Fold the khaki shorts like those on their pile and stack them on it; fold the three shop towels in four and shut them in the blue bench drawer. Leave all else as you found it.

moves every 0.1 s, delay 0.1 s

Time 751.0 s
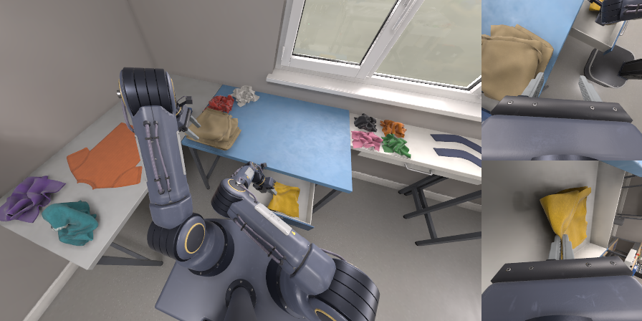C557 R549717334565573478569431477003e494622291 L451648383547588501502500400070e454556323

R492507502499500498500e505507504
R495504501
hold
hold
hold
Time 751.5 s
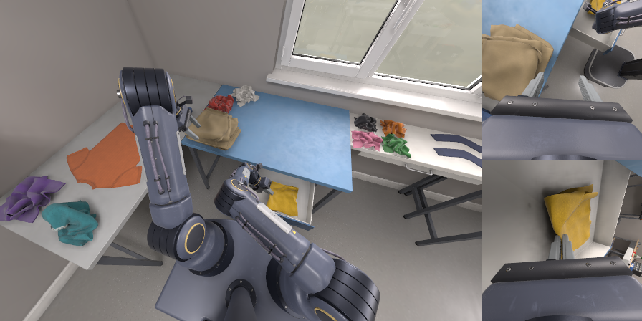C557 R546720335567571477567429477003e496624292 L451648383547588501502500400070e454556323

R501499499501499500510
R501500499501499500506e501499502
R500500499500500500500e504498505
hold
hold
hold
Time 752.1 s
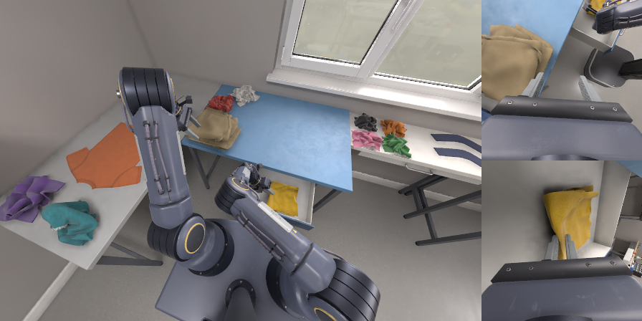C557 R546720335567571478567429478009e496623293 L451648383547588501502500400070e454555323

R501500499500500500507
hold
Re503498503
hold
hold
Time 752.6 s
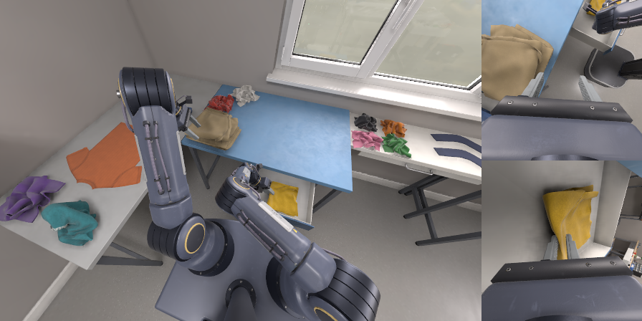C557 R546720335567571478567429478016e497622294 L451648383547588501502500400070e454555323

hold
R500500499500500500508
hold
hold
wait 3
R495499501
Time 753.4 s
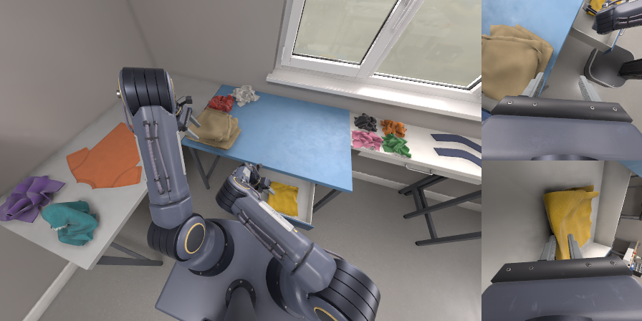C557 R546720335567571477567429478024e497622294 L451648383547588501502500400070e454555323

R489498503
R486496503501500501500
R488494503501500502500
R492493502501500502500
R495492501501500503504
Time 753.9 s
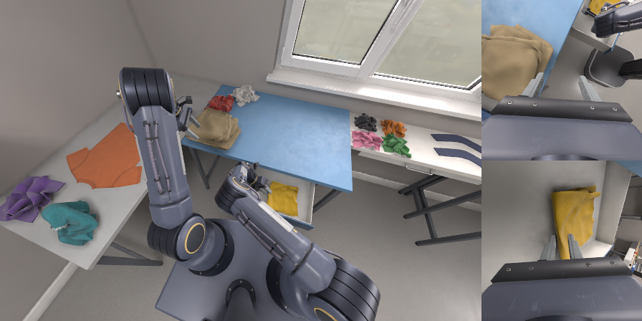C557 R541719336566572478568430477024e496622293 L451648383547588501502500400070e455555323

R498487500502499506500
R500481499503498509507
R501474499504497512500
R501468499504496515510
R500467498504496516500
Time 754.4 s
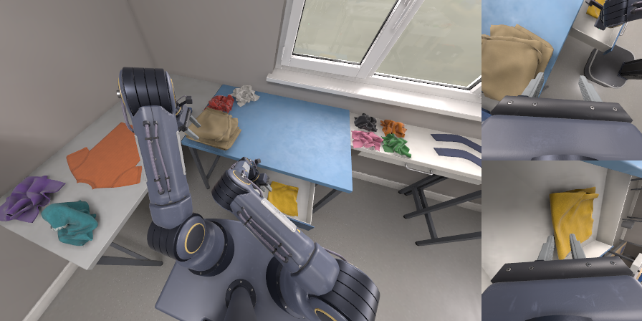C557 R540709337554582484579443477034e498601292 L451648383547588501502500400070e455555323

R501469499504495514504
R502473499503495511500
R503476499503495509503
R505477499503494508500
R507477499503494507503
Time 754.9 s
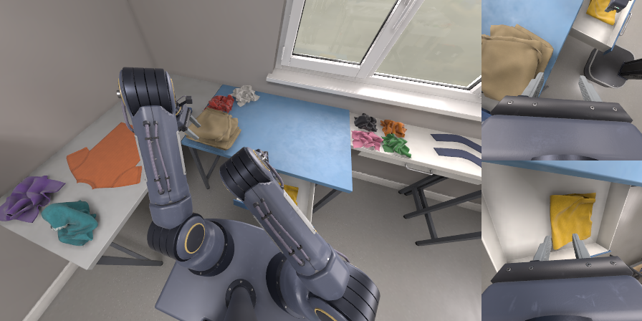C557 R540694337535593494592464482041e508578290 L451648383547588501502500400070e454556323

R509478499504494507500e518473494
R511478500505493507503e521472493
R513478500505492507500
R514479500505491507503
R516479500506491506500
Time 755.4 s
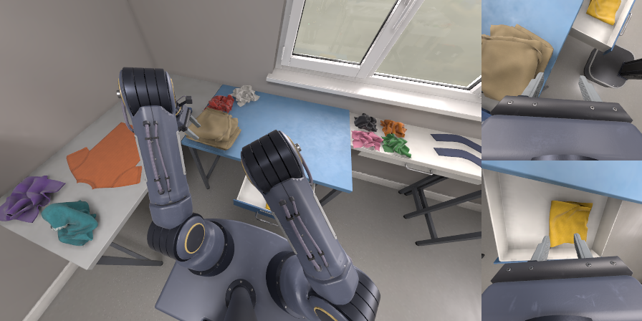C557 R545683337524597505597476491047e517565287 L451648384547588501502500400070e454556323

R518479501507491506504
R520480501507490507500
R521481501507490507503
R523481501508490506500
R524481500508489506503
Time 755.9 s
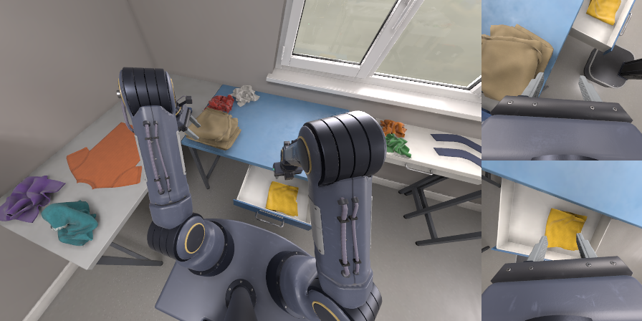C557 R555672338508597521599490508057e544549282 L451648384547588501502500400070e454556323

R526482500509488506500
R527484501509488506503
R529485502509487506500
R530485502510487507503
R530485501510487507500e563506474
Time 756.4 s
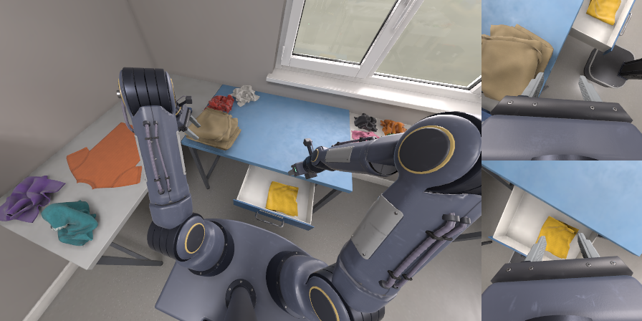C557 R569663339491593537595497530066e579545271 L451648384547588501502500400070e454556323

R532486501510487506504e555510473
R533488502510487506500e550514474
R533489502510487506500e545517476
R523492501508491504500e529512484
hold
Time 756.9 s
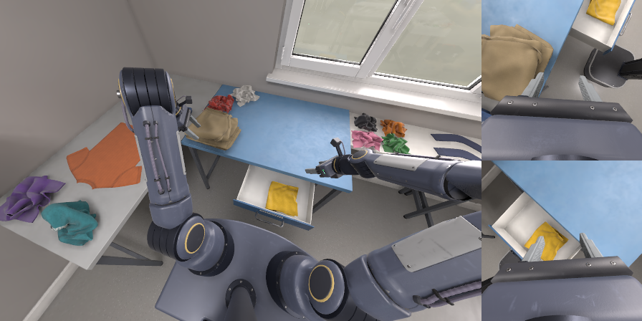C557 R584657341473584547587500550070e600550260 L451648384547588501502500400070e454556323

hold
hold
hold
hold
B503500500
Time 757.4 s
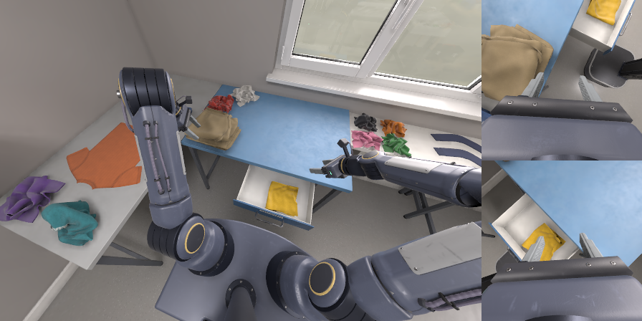C557 R586656341470582549585500552070e603551258 L451648384547588501502500400070e454556323

B513502500
B527504499
B541505499
B550506499
B556507499
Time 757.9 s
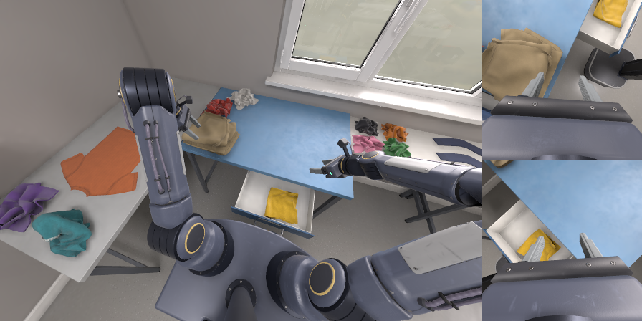C557 R586657341470582549585500552070e603552259 L451648384547588501502500400070e454556324

B557507499
B552506499
B544505499
B531504499
B518502500
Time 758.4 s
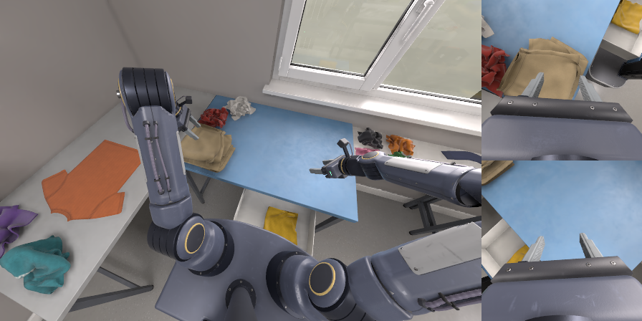C557 R586657340470582549585500552070e602551257 L450648383547588501502500400070e453555322

hold
hold
hold
hold
hold
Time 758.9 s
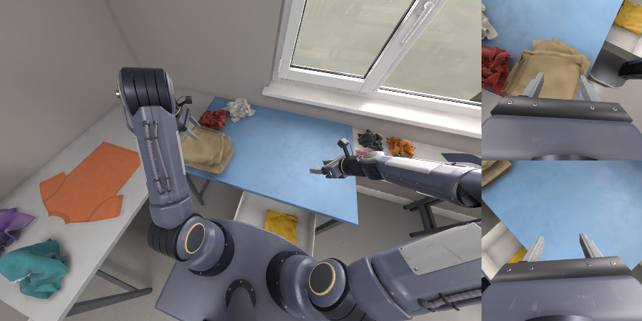C557 R586656341470582549585500552070e603551258 L451648384547588501502500400070e454555323

hold
R500499498
hold
hold
L500500501500499500497
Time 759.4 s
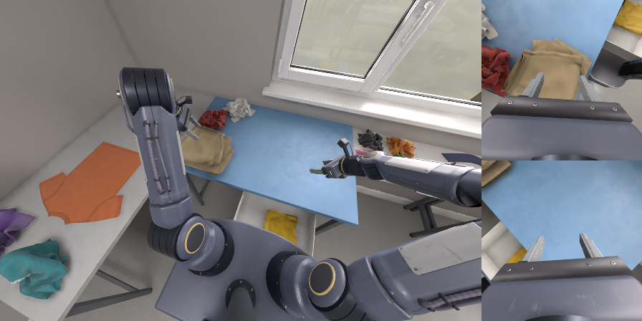C557 R586657341470582549585500552070e603551258 L451648384547588501502500400070e454556323

L502502509500493502500
L504504519500487503500
L505504524500484504500
L505505524499483504497
L506505524499483503500
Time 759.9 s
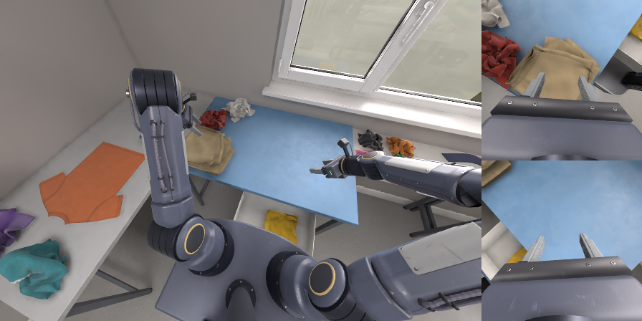C557 R586657341470582549585500552070e603551258 L452650393541591510524500403064e458558326

L505505524499484503500
L504504524499484504500e517511510
L505505524499484504496e519513511
L505505524499484503500
L505505524499484503500
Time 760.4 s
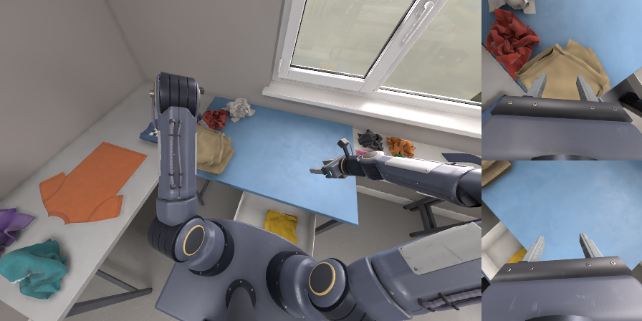C557 R586657341470582549585500552070e602551258 L455653407531593519552500415060e466564331

L505505524498483503500
L505505524498483503496
L504505524498484503500
L504505524498484503500
L504505524497483502500
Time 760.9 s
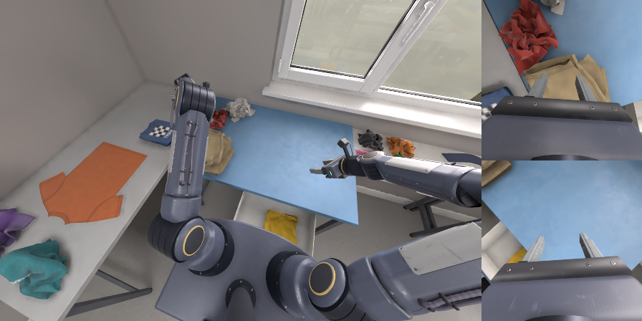C557 R586657341470582549585500552070e603551258 L458656420519596522575500434056e472574338

L505505525497483502496
L505505524497484502500
L504505524497484502500
L504505524497483502500
L505505523498484501500
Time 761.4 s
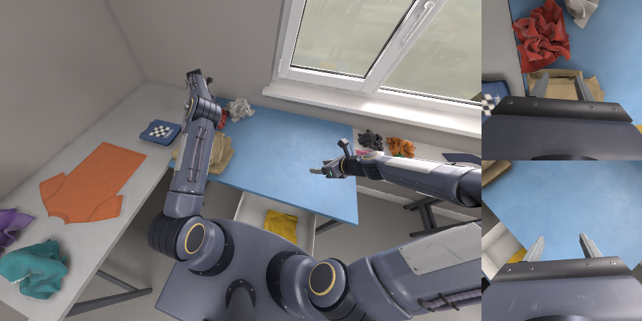C557 R586657341470582549585500552070e602551258 L460659432510597520591500458052e473587344

L503503513499490500500
L501500503500497500497
hold
hold
hold
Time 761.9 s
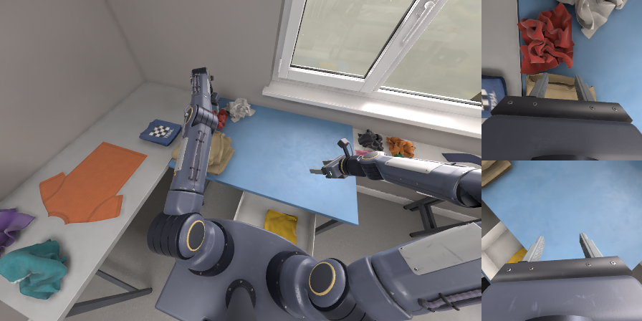C557 R586657340470582549585500552070e602551258 L461660437506598519595500469049e468599348

hold
hold
L506515497
L512531496499500500495
L514537495
L511534496e511518503
